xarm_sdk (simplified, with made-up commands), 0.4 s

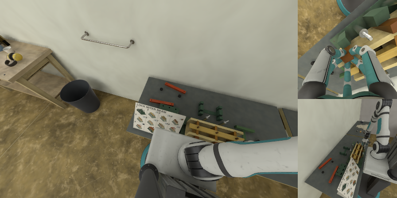R 222 -370 183, 3 0 -100, 100 -2 3, 18, tips 0 -18 145, 20 -7 145, 9 14 145, -9 14 145, -19 -6 145. Base. Camera 5 204 950, 48 15 -86, 29 -96 0
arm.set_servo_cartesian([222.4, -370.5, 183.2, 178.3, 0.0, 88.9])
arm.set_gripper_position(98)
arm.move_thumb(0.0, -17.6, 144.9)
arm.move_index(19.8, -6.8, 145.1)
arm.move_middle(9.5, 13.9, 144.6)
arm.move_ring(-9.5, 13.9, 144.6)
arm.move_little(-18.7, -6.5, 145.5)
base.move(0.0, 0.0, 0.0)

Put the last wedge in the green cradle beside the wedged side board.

arm.set_servo_cartesian([223.0, -370.1, 183.0, 178.4, 0.0, 88.9])
arm.set_gripper_position(111)
arm.move_thumb(0.0, -19.7, 144.4)
arm.move_index(20.5, -6.9, 145.7)
arm.move_middle(10.4, 15.1, 144.2)
arm.move_ring(-10.3, 14.2, 144.7)
arm.move_little(-19.4, -6.5, 146.1)
base.move(-0.1, -0.1, 0.0)
